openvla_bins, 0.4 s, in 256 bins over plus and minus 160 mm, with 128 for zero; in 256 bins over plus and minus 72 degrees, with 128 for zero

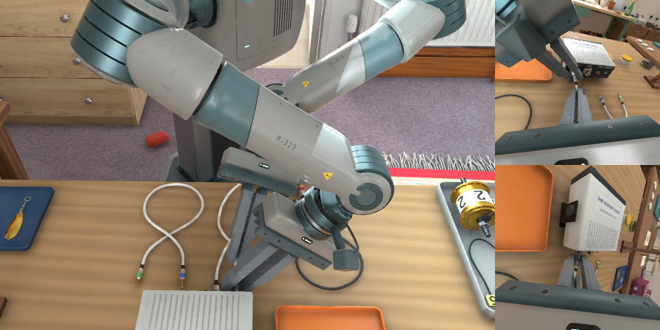R -17 182 711, -63 63 45, -77 -47 -43, 17. L -18 148 756, -27 95 -17, -94 -30 -19, 4. Camera 677, 0 -73 -69

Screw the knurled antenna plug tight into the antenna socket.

126 128 128 127 162 92 25 128 128 128 128 128 128 0
